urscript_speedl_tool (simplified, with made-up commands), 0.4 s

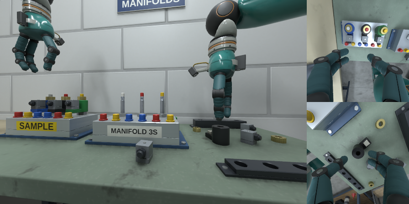R 172 27 260, 0 100 0, 62 0 78, 48, tips 0 -33 145, 12 32 146, -12 32 146. L -357 -112 318, 1 100 0, 99 -1 -10, 44, tips 0 32 146, 12 -30 147, -12 -30 147. Base. Head 6 0. Camera 105, 0 0 100, 100 0 0

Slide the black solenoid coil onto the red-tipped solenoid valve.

right: speedl(in_tool([-0.001, 0.000, 0.021, 0.00, 0.00, 0.00]), a=5)
right: rq_move(156)
right: set_thumb([0.000, 0.000, 0.000])
right: set_index([0.000, 0.000, 0.000])
right: set_middle([0.000, 0.000, 0.000])
left: speedl(in_tool([0.000, 0.000, 0.000, 0.00, 0.00, 0.00]), a=5)
left: rq_move(164)
left: set_thumb([0.000, 0.000, 0.000])
left: set_index([0.000, 0.000, 0.000])
left: set_middle([0.000, 0.000, 0.000])
set_base([0.000, 0.000, 0.000])
set_head([0.00, 0.00])
